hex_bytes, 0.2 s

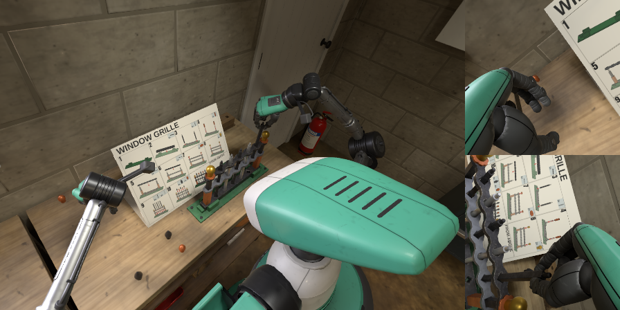R 182 532 673, 2 97 25, -100 2 1, 0, tips 15 35 124, 16 54 125, 7 44 66, -9 40 59, -20 38 56. L -245 601 359, 1 100 1, 71 1 -70, 35, tips 15 -22 124, 24 -72 125, 6 -72 125, -10 -40 66, -22 -39 59. Base. Camera 815, 11 71 69, 99 -15 0

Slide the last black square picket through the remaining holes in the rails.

86C80799E800800800FFF800800800800800800800800800800800800800800800800800800800800800A26800800800800800800800800800800800800800800800800800800
